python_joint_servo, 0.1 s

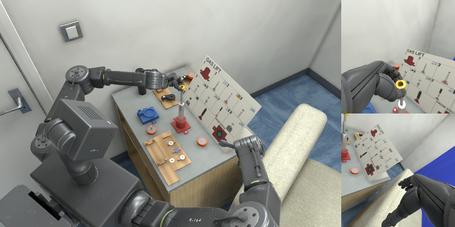R joints -4 133 0 123 98 -33 46, 466 -326 1046, 0 0 -100, 100 0 0, 81, tips 13 -10 103, 18 89 104, 3 90 105, -11 90 102, -24 88 86. L joints 95 33 -90 97 48 -69 121, 644 61 1030, 35 -49 -80, -82 -58 0, 19, tips 13 -24 104, 20 -56 105, 6 -56 105, -8 -36 47, -18 -35 43. Torso joints 669. Base. Camera -88 -389 1865, 53 37 -77, 56 -83 -1
right.servo_j([-0.071, 2.322, -0.008, 2.147, 1.702, -0.582, 0.795])
right.gripper.move(0.081)
right.move_thumb(0.013, -0.010, 0.103)
right.move_index(0.018, 0.089, 0.104)
right.move_middle(0.003, 0.090, 0.105)
right.move_ring(-0.011, 0.090, 0.102)
right.move_little(-0.024, 0.088, 0.086)
left.servo_j([1.654, 0.570, -1.572, 1.694, 0.837, -1.210, 2.104])
left.gripper.move(0.019)
left.move_thumb(0.013, -0.024, 0.104)
left.move_index(0.020, -0.056, 0.105)
left.move_middle(0.006, -0.056, 0.105)
left.move_ring(-0.008, -0.036, 0.047)
left.move_little(-0.018, -0.035, 0.043)
torso.move(0.669)
base.move(0.000, 0.000, 0.000)

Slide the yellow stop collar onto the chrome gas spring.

right.servo_j([-0.072, 2.322, -0.008, 2.148, 1.700, -0.581, 0.796])
left.servo_j([1.633, 0.565, -1.586, 1.691, 0.816, -1.204, 2.111])
left.gripper.move(0.004)
left.move_thumb(0.014, -0.035, 0.101)
left.move_index(0.019, -0.050, 0.104)
left.move_middle(0.005, -0.051, 0.103)
left.move_ring(-0.008, -0.035, 0.048)
